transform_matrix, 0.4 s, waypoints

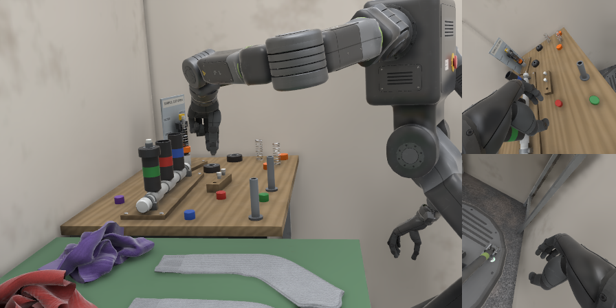R 59 -280 477, 0 0 -100, 100 0 0, 40, tips 15 20 124, 21 74 126, 4 75 125, -12 75 122, -28 77 109. L 391 325 946, 1 1 -100, -58 82 0, 39, tips 14 -20 125, 23 -74 126, 6 -74 125, -10 -41 66, -22 -39 59. Base. Camera -281 1353 1180, 51 -84 -20, -86 -51 -6
right matrix: 0.000 1.000 0.003 0.059 1.000 0.000 0.001 -0.280 0.001 0.003 -1.000 0.477; gripper: 0.040; thumb: 0.015 0.020 0.124; index: 0.021 0.074 0.126; middle: 0.004 0.075 0.125; ring: -0.012 0.075 0.122; little: -0.028 0.077 0.109
left matrix: -0.818 -0.575 0.007 0.391 -0.575 0.818 0.008 0.325 -0.010 0.003 -1.000 0.946; gripper: 0.039; thumb: 0.014 -0.020 0.125; index: 0.023 -0.074 0.126; middle: 0.006 -0.074 0.125; ring: -0.010 -0.041 0.066; little: -0.022 -0.039 0.059
base: 0.000 0.000 0.000

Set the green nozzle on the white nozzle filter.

right matrix: 0.000 1.000 0.003 0.059 1.000 0.000 0.002 -0.280 0.002 0.003 -1.000 0.477; index: 0.021 0.075 0.126
left matrix: -0.995 -0.099 -0.002 0.302 -0.099 0.995 0.001 0.269 0.001 0.001 -1.000 0.862; thumb: 0.015 -0.020 0.125; ring: -0.010 -0.040 0.066; little: -0.021 -0.039 0.060
